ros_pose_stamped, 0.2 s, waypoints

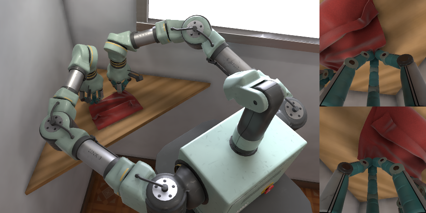R 588 26 908, 5 0 -100, 5 100 0, 0, tips 0 -8 147, 6 3 148, -6 3 148. L 601 134 901, 2 -3 -100, 5 100 -3, 0, tips 0 14 146, 4 -1 148, -6 0 149. Base. Camera -146 413 1858, 47 -39 -79, -59 -81 4
right_pose: {position: {x: 0.5878, y: 0.0260, z: 0.9083}, orientation: {x: 0.023, y: 0.999, z: -0.001, w: 0.023}}
right_gripper: {position: 0.0000}
right_thumb: {thumb_x: 0.0000, thumb_y: -0.0084, thumb_z: 0.1469}
right_index: {index_x: 0.0060, index_y: 0.0031, index_z: 0.1479}
right_middle: {middle_x: -0.0062, middle_y: 0.0029, middle_z: 0.1479}
left_pose: {position: {x: 0.6007, y: 0.1345, z: 0.9006}, orientation: {x: 0.024, y: 1.000, z: -0.016, w: 0.011}}
left_gripper: {position: 0.0000}
left_thumb: {thumb_x: 0.0000, thumb_y: 0.0138, thumb_z: 0.1462}
left_index: {index_x: 0.0042, index_y: -0.0008, index_z: 0.1481}
left_middle: {middle_x: -0.0059, middle_y: 0.0004, middle_z: 0.1488}
base: {forward: 0.0000, left: 0.0000, turn_left: 0.000}

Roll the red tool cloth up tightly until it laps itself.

right_pose: {position: {x: 0.6028, y: 0.0267, z: 0.9009}, orientation: {x: 0.023, y: 0.999, z: -0.001, w: 0.047}}
right_thumb: {thumb_x: 0.0000, thumb_y: -0.0047, thumb_z: 0.1447}
right_index: {index_x: -0.0007, index_y: -0.0010, index_z: 0.1441}
right_middle: {middle_x: -0.0002, middle_y: -0.0011, middle_z: 0.1439}
left_pose: {position: {x: 0.6184, y: 0.1339, z: 0.8861}, orientation: {x: 0.024, y: 0.998, z: -0.051, w: 0.038}}
left_gripper: {position: 0.0111}
left_thumb: {thumb_x: 0.0000, thumb_y: 0.0009, thumb_z: 0.1392}
left_index: {index_x: -0.0168, index_y: 0.0102, index_z: 0.1331}
left_middle: {middle_x: 0.0171, middle_y: 0.0104, middle_z: 0.1329}
